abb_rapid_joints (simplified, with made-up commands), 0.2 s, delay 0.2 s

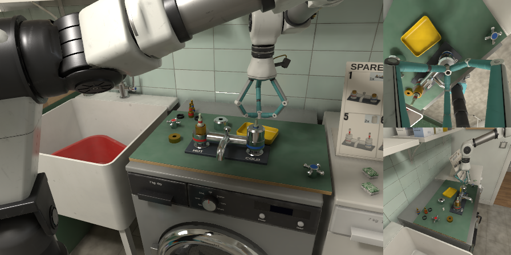R joints 53 123 -76 104 -75 67 4, 208 -628 982, 0 0 -100, -92 40 0, 9, tips 0 -9 167, 11 7 167, -10 6 167. Torso joints 395. Base. Camera -461 -253 1383, 85 -21 -48, -27 -96 -6
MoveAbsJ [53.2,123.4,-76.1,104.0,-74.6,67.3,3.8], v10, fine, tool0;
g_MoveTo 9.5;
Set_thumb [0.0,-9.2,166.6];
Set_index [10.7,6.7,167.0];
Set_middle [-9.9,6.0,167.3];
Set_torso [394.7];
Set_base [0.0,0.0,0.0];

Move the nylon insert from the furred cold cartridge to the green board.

MoveAbsJ [54.8,118.2,-81.4,89.2,-72.2,66.7,-7.2], v300, fine, tool0;
g_MoveTo 0.0;
Set_thumb [0.0,-5.7,164.9];
Set_index [6.5,4.1,164.8];
Set_middle [-5.4,3.4,165.1];
